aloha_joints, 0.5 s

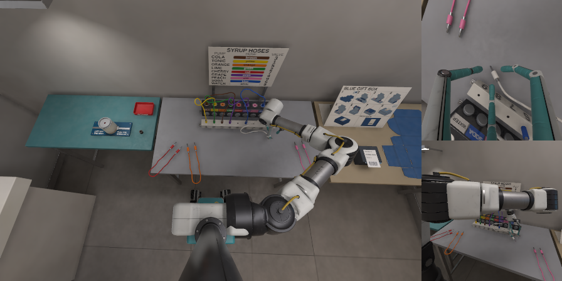R joints 80 57 -108 101 71 -80 -40, 521 -416 81, -8 -27 -96, -1 96 -27, 51, tips 0 -32 199, 27 16 199, -27 16 200. Torso joints 520. Base. Head 0 68. Camera 33 -11 1169, 37 1 -93, 0 -100 -1
[1.394, 0.991, -1.879, 1.765, 1.245, -1.405, -0.703, 0.29, 0.000, -0.032, 0.199, 0.027, 0.016, 0.199, -0.027, 0.016, 0.200, 0.520, 0.000, 0.000, 0.000, 0.001, 1.186]

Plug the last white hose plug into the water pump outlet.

[1.352, 0.968, -1.890, 1.812, 1.111, -1.462, -0.092, 0.29, 0.000, -0.032, 0.199, 0.028, 0.015, 0.200, -0.028, 0.017, 0.200, 0.520, 0.000, 0.000, 0.000, 0.002, 1.186]
